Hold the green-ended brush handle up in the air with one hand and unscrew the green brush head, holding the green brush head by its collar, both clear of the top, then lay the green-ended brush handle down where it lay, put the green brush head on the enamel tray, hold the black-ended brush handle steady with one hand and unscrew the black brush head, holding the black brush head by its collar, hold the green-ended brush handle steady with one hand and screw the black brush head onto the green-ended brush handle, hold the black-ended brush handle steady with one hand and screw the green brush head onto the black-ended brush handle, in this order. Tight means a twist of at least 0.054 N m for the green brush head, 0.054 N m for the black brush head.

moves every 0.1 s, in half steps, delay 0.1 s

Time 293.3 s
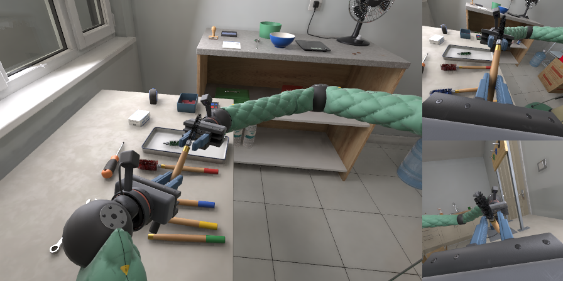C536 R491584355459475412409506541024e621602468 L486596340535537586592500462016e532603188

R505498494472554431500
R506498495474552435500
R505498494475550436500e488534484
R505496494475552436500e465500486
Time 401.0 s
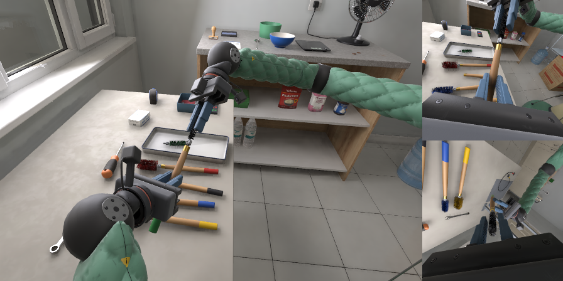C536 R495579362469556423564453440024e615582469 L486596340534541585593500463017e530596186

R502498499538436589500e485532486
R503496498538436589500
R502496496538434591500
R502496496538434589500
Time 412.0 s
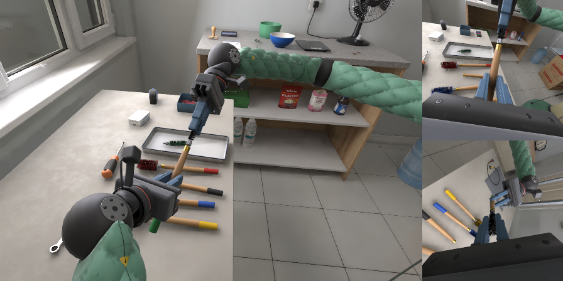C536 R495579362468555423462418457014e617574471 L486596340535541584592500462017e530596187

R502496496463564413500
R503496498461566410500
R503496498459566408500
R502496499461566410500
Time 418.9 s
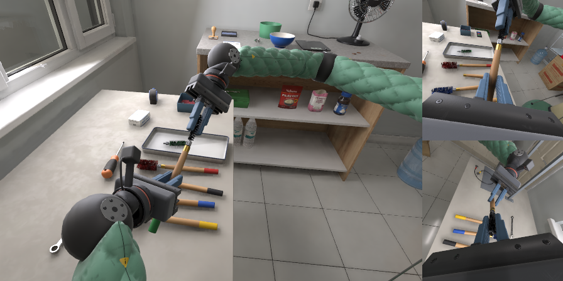C536 R495579362468555423419442493014e617570471 L486595340535541585593500462017e530596187

R502496496460568405500e493464498 Le498508511
R502496496461566410510
R503496498473546440500
R502496499491518477500
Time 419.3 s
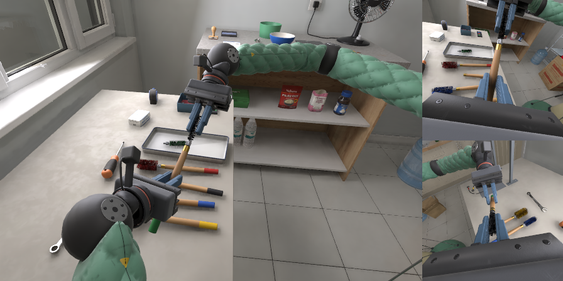C536 R495579362468556423410508543014e618562472 L486595340534541585593500462016e530596186

R502498499499502496500
R500496497502496503500
R502496496515476534500
R502496496529450570500
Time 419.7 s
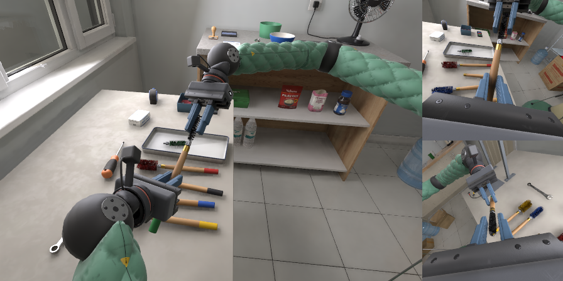C536 R494579362468556423415519549024e618561472 L486596340534541585593500462016e530596187

R503498498538436589500
R502498499541434592500
R500496497541432592500
R502496496538434589500e483536490
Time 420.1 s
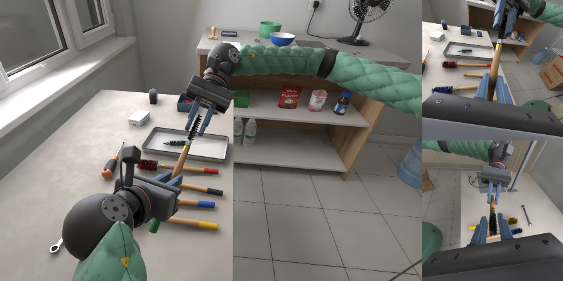C536 R495579362468556423409459509024e618568471 L486596340534541585593500463016e530596186

R502498496537434590500
R502496499538436591500
R502496499538438589500
R503496498538436589500
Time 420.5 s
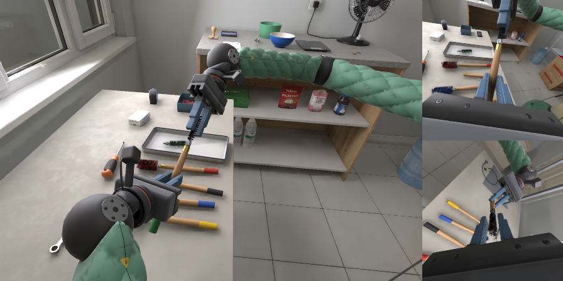C536 R494579362468555423459419458024e616575471 L486596340534541585593500463016e530596186

R502498496538436589500
R500498497538436589500e482534486
R500496497537436587500
R503496498538436589500
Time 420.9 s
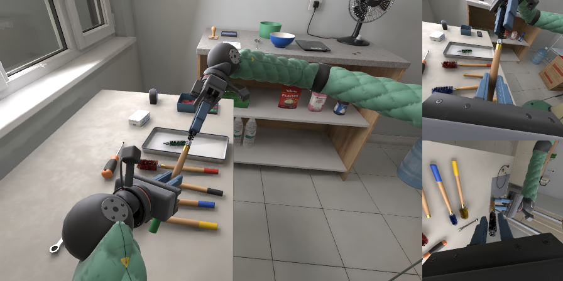C536 R494579362468556423536432436024e615581469 L486596340534541585593500462016e530596186

R503498498537438587500
R502498496538436589500e485530486
R500498497538436589500
R500494497538436589500
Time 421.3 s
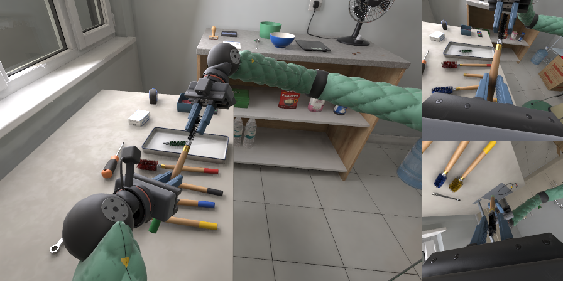C536 R495580362468556423589490456024e614587468 L486595340534541585593500462016e530596186

R503498498538436589500
R502496499537436587500
R500498497538436589500
R502496496537436587500e484526485
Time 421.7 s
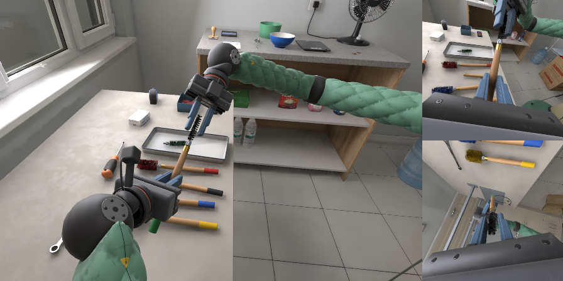C536 R495579362468556423583555505024e613593466 L486596340534541585593500463016e530596186

R502498496538436589500
R502494499538438589500
R502496496539438586500
R502496496540436588500
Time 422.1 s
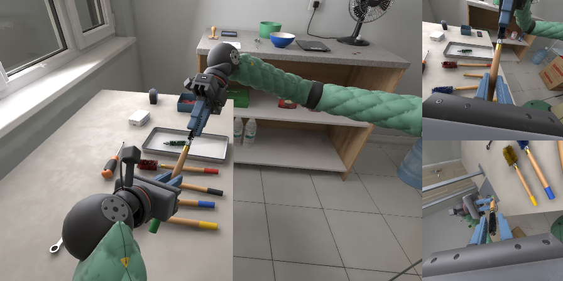C536 R495579362468555423523583550024e612598464 L486596340534541585593500462016e530596187

R500498497539438586486
R502498499525456561500
R502496499510480527500
hold
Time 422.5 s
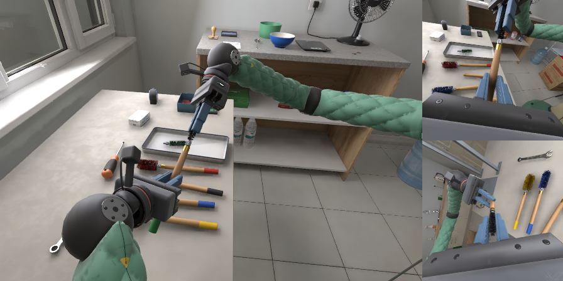C536 R494579362468556423456563564014e610603461 L486595340534541585593500462016e530596187

hold
R503496498500500500495
hold
R502496499
hold
R502496499500502497500
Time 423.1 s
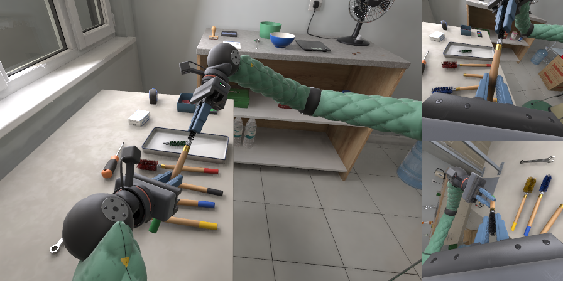C536 R495579362468555423453561564014e610603461 L486595340534541585593500462016e530596187

R503496498489522471500e494490499
R503496498474546437500
R502496499464560417500
R502496499462564411500
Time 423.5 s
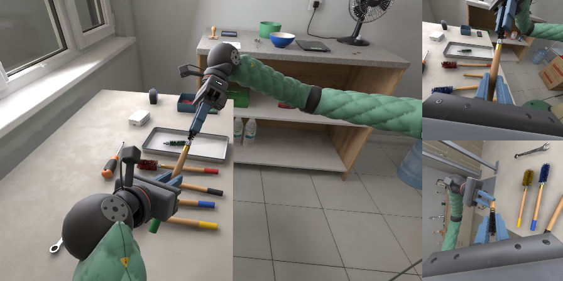C536 R495579362468556423477574563014e611601462 L486596340535541584593500462016e530596187

R500498497463564413500
R502496496462564411500e500476507
R503496498463564413500
R503496498462564411500
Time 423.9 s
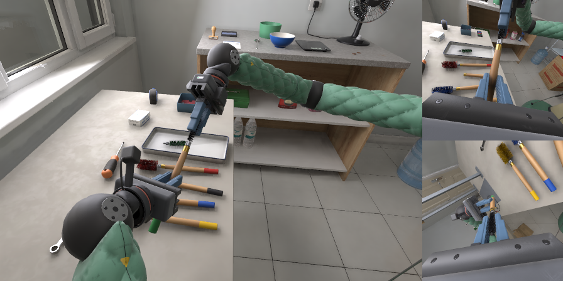C536 R494579362468556423553578535014e612596464 L485596340534541584593500462016e530596186

R502496499462564411500
R502496499462564411500
R502496499463564413500
R503496498462566411500
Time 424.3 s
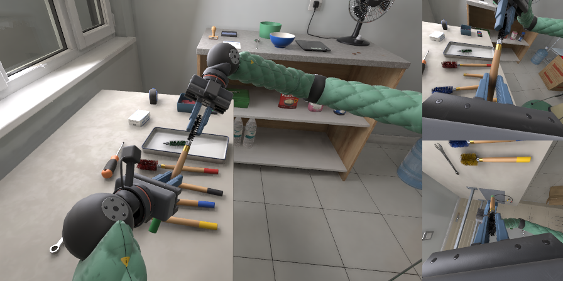C536 R494579362468556423594531484014e613591466 L486596340534541584593500462016e530596187

R503496498462566411500e498474504
R502496496462566411500
R500496497462564411500
R500496497462564411500
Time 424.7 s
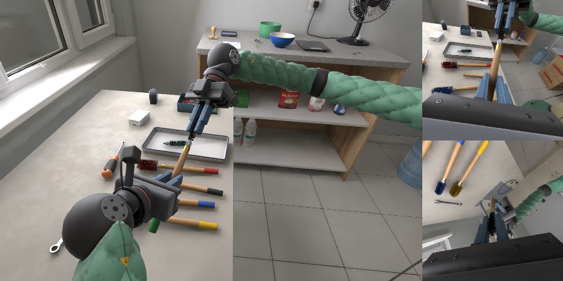C536 R495579362468556423574463443014e614585468 L486595340535541584593500462016e530596187

R502496499463564413500
R503496498462566411500e501468504
R503496498462566411500
R503496498463564413500
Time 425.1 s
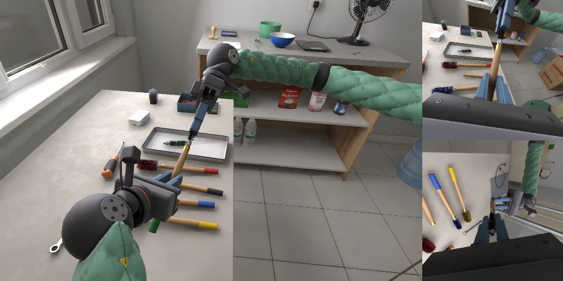C536 R494580362468555423505420440014e616579470 L486596340535541584593500462016e530596187

R500496497463564413500
R500496497463564413500
R500496497463566410500
R502496499462564411500
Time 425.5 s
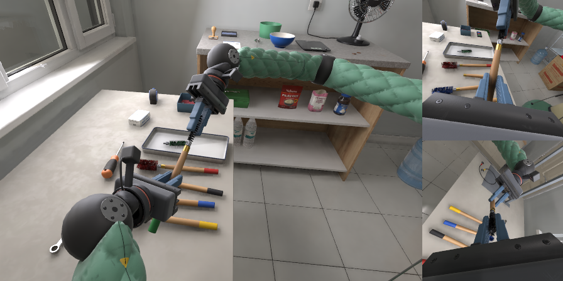C536 R494579362468555423433430477014e617572471 L486595340535541585593500462016e530596187

R502496499461568410500
R503496498462568409500e495464496 Le498506511
R502496496461568407510
R500496497472548431500
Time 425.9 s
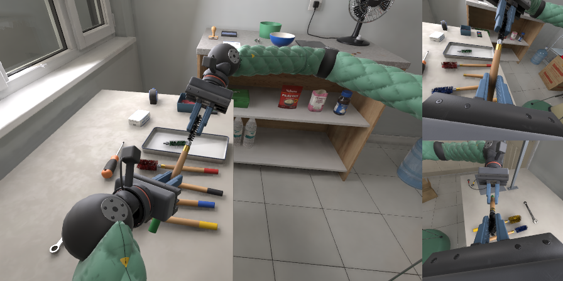C536 R495580362468555423406486530014e618565472 L486595340535541585593500462016e530597187

R502498499487522470500
hold
R503498498501500502500
R502496496513480528500
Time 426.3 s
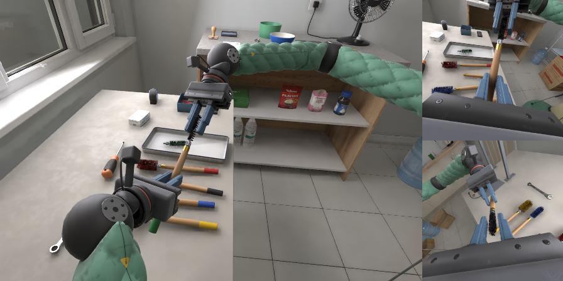C536 R494580362468556423416520550024e618561472 L486596340534541585593500462016e530596187

R502496496528454564500
R500498497537436587500
R502496499539432593500
R502496499539434590500e483538490
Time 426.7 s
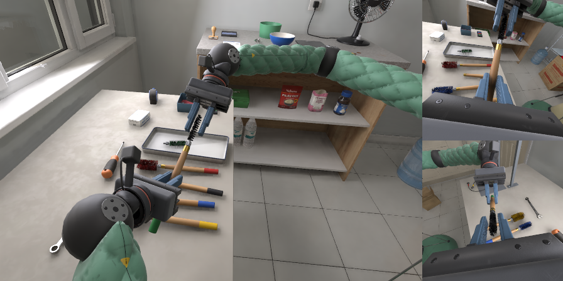C536 R495580362468556423405479524024e618566471 L486595340534541585593500463016e530596187

R502496496539436590500
R502496496539436590500
R503498498538436589500
R502496499538434591500
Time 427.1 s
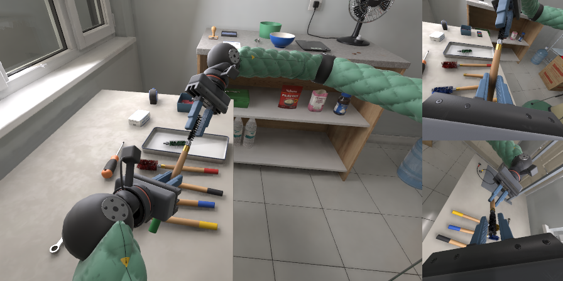C536 R494579362468556423439426472024e617573471 L486595340534541585593500462016e530596187

R500496497537436587500e484534489
R500496497538436589500
R502496496537436587500
R502498496537436587500
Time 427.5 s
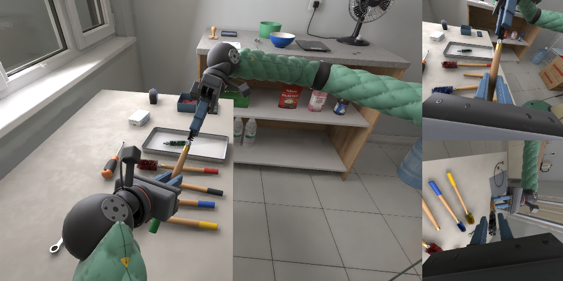C536 R494579362468556423514423438024e615580470 L486596340534541585593500462016e530597187

R503498498538436589500
R502496499537436590500e485532486
R502496496538436589500
R502496496539436590500
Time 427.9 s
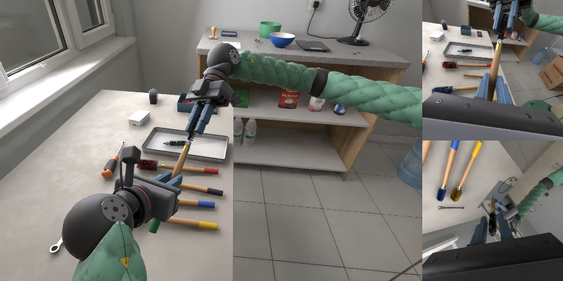C536 R495579362468556423578470446024e614586468 L486596340534541585593500462016e530596187

R502498496538436589500
R502498499537436587500
R502496499538436589500e483528483
R500496497538436589500
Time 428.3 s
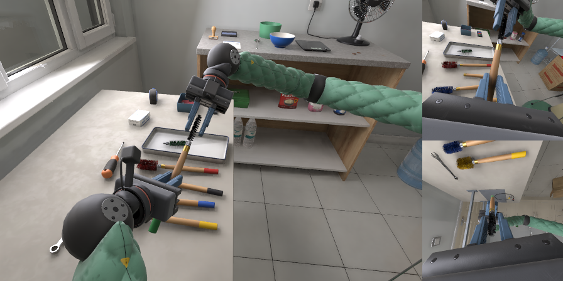C536 R495579362468556423592537489024e613592466 L486596340534541585593500463016e530596187

R502496496538436589500
R500498497538434589500
R502496499539434590500e487526485
R502498499538436589500
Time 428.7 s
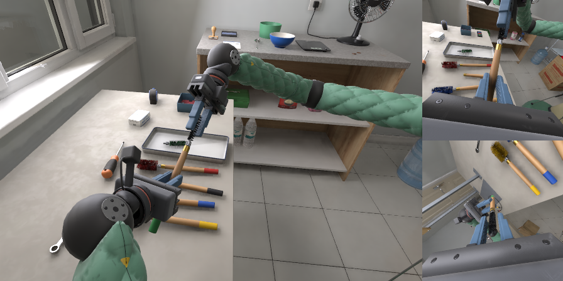C536 R494579362468556423545580540024e612597464 L486596340534541585593500462016e530596187

R502496496538436589500
R502496496538436589483
R502498496530452567500
R502498499514478532500
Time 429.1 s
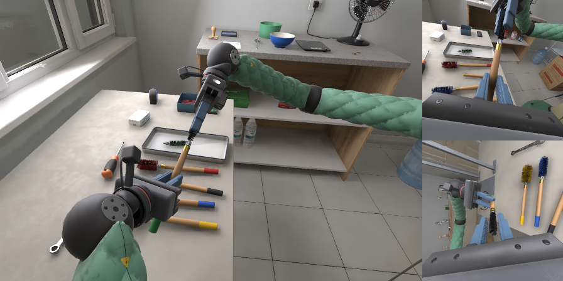C536 R494579362468556423468570564023e610602462 L486595340534541585593500462016e530596187

R502496499503494508500
hold
hold
R502498496500502497500
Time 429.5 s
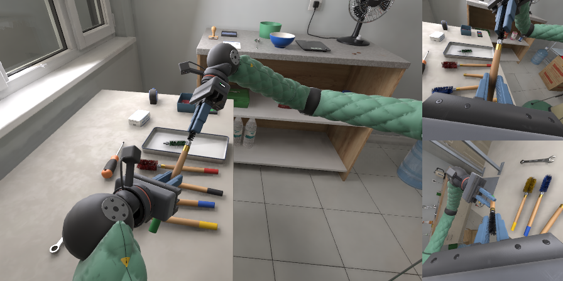C536 R494579362468555423452561563014e610603461 L486595340534541585593500463016e530596187

R500498497494512485500
R502496499485526466500
R502496499477540445500
R503496498471552430500e495478504
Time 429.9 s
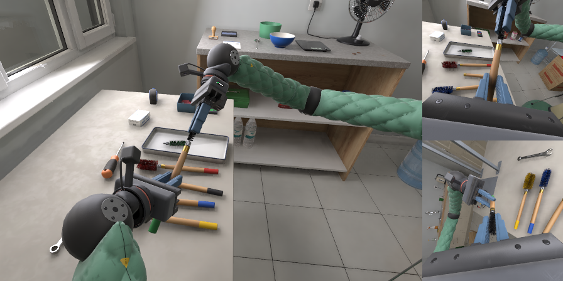C536 R494580362468555423466569564014e610603462 L485596340534541585593500463016e530596187

R502496496466558421500
R503496498466558421500
R500498497466558421500
R500496497466558421500
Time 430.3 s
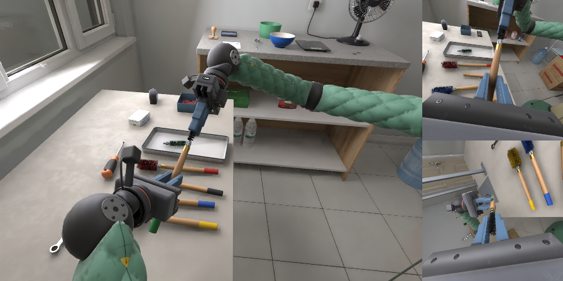C536 R495579362468556423531583547014e612598464 L486596340534541584593500462016e530596187

R502496499466558421500
R503496498465558419500
R503496498466558421500e498478504
R502498496466558421500
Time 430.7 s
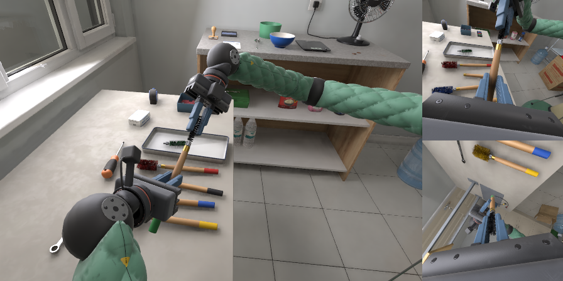C536 R494579362468556423584554505014e612594465 L486596340534541584593500462016e530596187

R502496496465558419500
R500498497465558419500
R502496499466558421500
R503496498465560419500
